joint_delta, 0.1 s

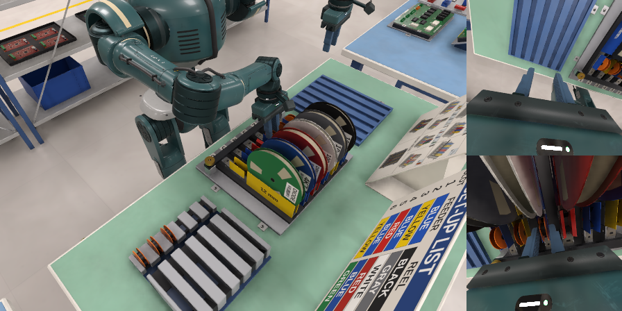R joints 94 6 -108 109 -105 75 -74, 359 39 76, 21 0 -98, 0 -100 0, 21. L joints 105 87 -91 127 98 -101 47, 321 363 218, 1 1 -100, 11 -99 -1, 40. Torso joints 496. Base. Camera 733 -545 757, -44 48 -76, 73 68 1

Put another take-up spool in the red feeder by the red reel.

R505503505505505503499500
